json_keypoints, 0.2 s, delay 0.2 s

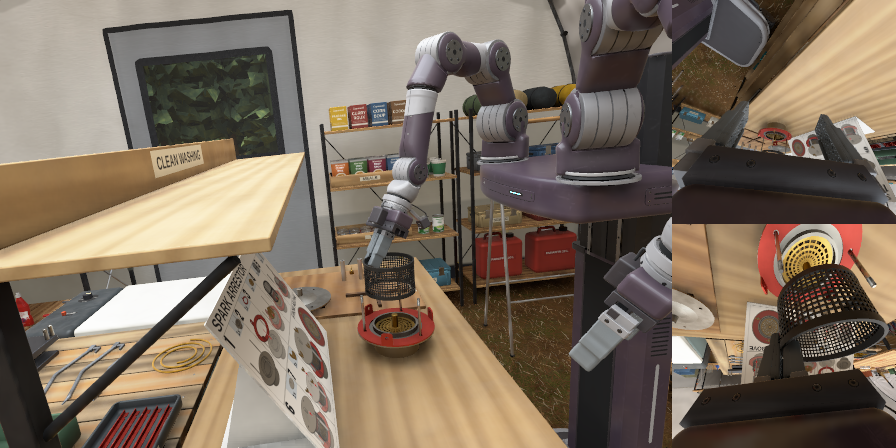R 461 36 970, 50 27 -83, -49 87 -1, 8. L 212 436 968, 24 -43 -87, 86 50 -1, 94. Base. Camera 554 886 1271, -2 -97 -23, -99 5 -10
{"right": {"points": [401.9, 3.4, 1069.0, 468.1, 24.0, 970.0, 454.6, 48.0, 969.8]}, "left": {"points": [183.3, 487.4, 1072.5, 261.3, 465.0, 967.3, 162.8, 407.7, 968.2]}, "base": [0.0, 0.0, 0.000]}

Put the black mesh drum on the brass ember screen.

{"right": {"points": [400.7, 4.1, 1010.4, 464.8, 29.6, 911.7, 454.8, 46.9, 911.7]}, "left": {"points": [183.4, 487.7, 1072.3, 261.4, 465.3, 967.1, 162.8, 408.0, 968.0]}, "base": [0.1, -0.1, 0.000]}
